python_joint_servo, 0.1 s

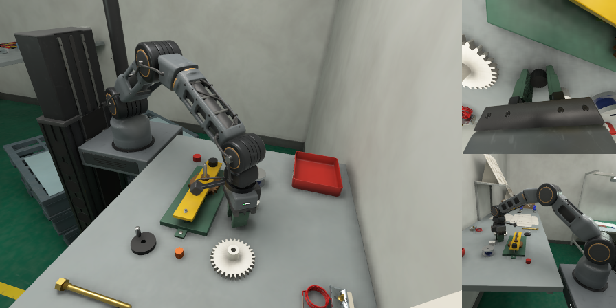R joints 31 47 71 0 62 -62, 544 -297 14, -1 0 -100, -51 86 0, 27. Torso joints 479. Base. Camera 621 -750 482, -19 83 -53, 97 25 5
arm.servo_j([0.548, 0.829, 1.232, -0.007, 1.087, -1.084])
arm.gripper.move(0.027)
torso.move(0.479)
base.move(0.000, 0.000, 0.000)

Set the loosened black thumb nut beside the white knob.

arm.servo_j([0.548, 0.830, 1.231, -0.007, 1.087, -1.084])
arm.gripper.move(0.038)
